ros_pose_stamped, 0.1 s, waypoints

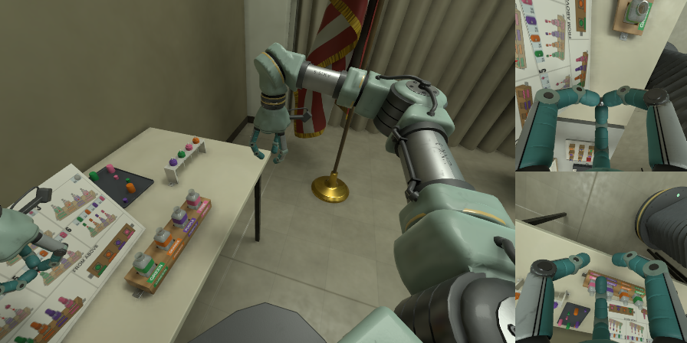R 533 -353 284, 0 0 -100, -54 84 0, 35, tips 0 -26 146, 22 13 146, -22 13 146. L 489 200 245, 0 1 -100, -17 -98 -1, 6, tips 0 11 130, 10 -5 130, -10 -5 131. Base. Camera 100 -45 662, 66 -40 -64, -52 -86 0
right_pose: {position: {x: 0.5328, y: -0.3525, z: 0.2838}, orientation: {x: 0.280, y: -0.960, z: 0.002, w: 0.001}}
right_gripper: {position: 0.0354}
right_thumb: {thumb_x: 0.0000, thumb_y: -0.0262, thumb_z: 0.1461}
right_index: {index_x: 0.0223, index_y: 0.0129, index_z: 0.1463}
right_middle: {middle_x: -0.0219, middle_y: 0.0126, middle_z: 0.1460}
left_pose: {position: {x: 0.4889, y: 0.2001, z: 0.2447}, orientation: {x: -0.996, y: 0.088, z: -0.001, w: 0.004}}
left_gripper: {position: 0.0063}
left_thumb: {thumb_x: 0.0000, thumb_y: 0.0111, thumb_z: 0.1302}
left_index: {index_x: 0.0099, index_y: -0.0053, index_z: 0.1304}
left_middle: {middle_x: -0.0099, middle_y: -0.0051, middle_z: 0.1306}
base: {forward: 0.0000, left: 0.0000, turn_left: 0.000}

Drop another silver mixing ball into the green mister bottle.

right_pose: {position: {x: 0.5326, y: -0.3529, z: 0.2833}, orientation: {x: 0.276, y: -0.961, z: -0.001, w: 0.003}}
right_index: {index_x: 0.0230, index_y: 0.0133, index_z: 0.1463}
right_middle: {middle_x: -0.0226, middle_y: 0.0130, middle_z: 0.1460}
left_pose: {position: {x: 0.5171, y: 0.0935, z: 0.2258}, orientation: {x: -0.995, y: 0.103, z: -0.001, w: 0.004}}
left_gripper: {position: 0.0000}
left_thumb: {thumb_x: 0.0000, thumb_y: 0.0029, thumb_z: 0.1244}
left_index: {index_x: -0.0036, index_y: 0.0012, index_z: 0.1198}
left_middle: {middle_x: 0.0038, middle_y: 0.0021, middle_z: 0.1198}
